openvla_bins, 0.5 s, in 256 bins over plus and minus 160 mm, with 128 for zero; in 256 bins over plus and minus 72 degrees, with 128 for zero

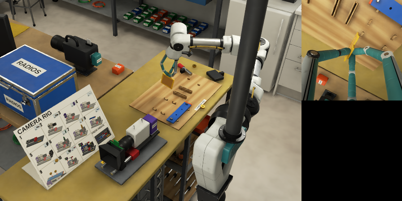R 98 -143 1925, -12 62 78, -60 58 -55, 1, tips 0 -9 199, 6 3 198, -5 3 199. Base. Camera 1300, 1 -77 -64

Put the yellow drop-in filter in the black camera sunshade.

66 137 67 146 116 142 1 128 128 128 128 128 128 128 128 128 128 128 128
